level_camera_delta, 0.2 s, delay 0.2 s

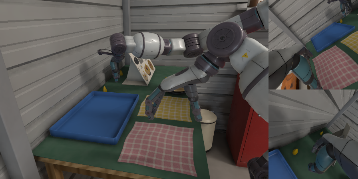R -124 362 1074, 1 100 0, -14 0 99, 45, tips 21 25 153, 30 90 154, 6 90 155. L 118 293 493, 0 100 -1, 97 0 -23, 119, tips 22 14 152, 30 -130 154, 6 -130 154. Base. Camera 1290, -1 38 92, 100 3 0

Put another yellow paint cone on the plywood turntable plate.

R429519513500476501501t500500500 L500500500500500500500 B500500500
